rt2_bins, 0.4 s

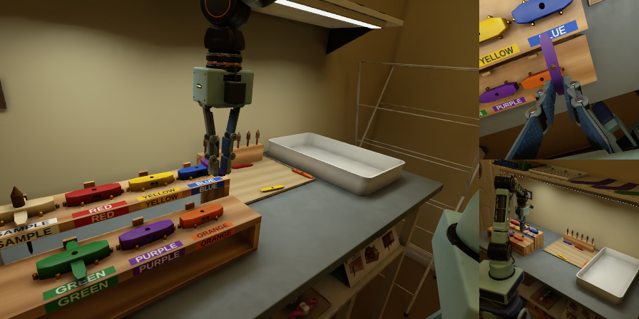R 503 90 208, -1 1 -100, -42 -91 0, 15. Base. Camera 224 499 409, 46 -81 -36, -85 -52 7

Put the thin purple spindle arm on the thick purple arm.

0 105 215 118 127 129 136 255 128 128 128
